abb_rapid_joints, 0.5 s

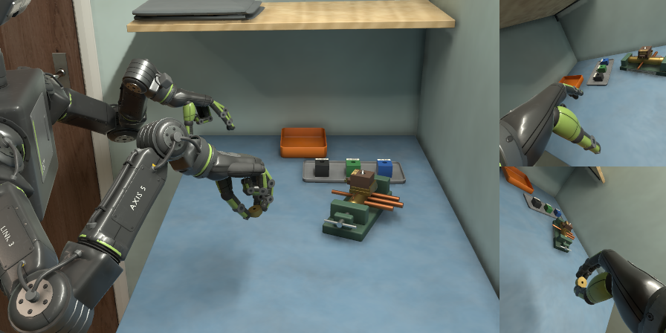R joints 42 60 -19 125 58 -78 19, 484 -268 163, 31 -3 -95, 88 38 28, 16, tips 15 30 125, 23 59 125, 6 63 126, -10 43 56, -22 42 51. L joints 47 38 -33 136 27 -110 75, 459 180 138, 29 -19 -94, -90 -38 -20, 96, tips 15 12 123, 24 -105 124, 6 -106 125, -10 -40 67, -21 -39 59. Torso joints 330. Base. Camera 327 -1190 653, 15 90 -40, 98 -18 -3
T_ROB_R: MoveAbsJ [42.0,59.8,-18.9,125.4,57.6,-77.7,19.0], vmax, fine, tool0;
T_ROB_R: g_MoveTo 15.7;
T_ROB_R: Set_thumb [14.7,30.4,124.5];
T_ROB_R: Set_index [23.3,59.4,125.4];
T_ROB_R: Set_middle [6.4,62.8,126.1];
T_ROB_R: Set_ring [-9.9,42.5,55.7];
T_ROB_R: Set_little [-21.9,41.8,50.8];
T_ROB_L: MoveAbsJ [47.3,38.2,-33.2,136.3,27.4,-110.5,75.2], vmax, fine, tool0;
T_ROB_L: g_MoveTo 96.0;
T_ROB_L: Set_thumb [15.1,12.3,123.0];
T_ROB_L: Set_index [23.9,-105.4,124.4];
T_ROB_L: Set_middle [5.9,-106.2,125.3];
T_ROB_L: Set_ring [-9.9,-39.7,66.5];
T_ROB_L: Set_little [-20.9,-38.5,59.3];
Set_torso [330.4];
Set_base [0.0,0.0,0.0];

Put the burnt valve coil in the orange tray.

T_ROB_R: MoveAbsJ [42.4,59.7,-19.2,125.3,57.6,-78.1,18.9], vmax, fine, tool0;
T_ROB_R: g_MoveTo 0.3;
T_ROB_R: Set_thumb [15.5,44.1,120.7];
T_ROB_R: Set_index [22.4,54.5,123.7];
T_ROB_R: Set_middle [6.0,54.4,122.7];
T_ROB_R: Set_ring [-10.0,42.5,55.9];
T_ROB_R: Set_little [-21.5,41.7,50.9];
T_ROB_L: Set_thumb [15.0,11.9,123.1];
T_ROB_L: Set_index [23.5,-105.5,124.3];
T_ROB_L: Set_middle [5.5,-106.2,125.3];
T_ROB_L: Set_ring [-10.0,-39.8,66.5];
T_ROB_L: Set_little [-21.2,-38.7,59.7];
Set_base [3.8,6.5,-16.2];
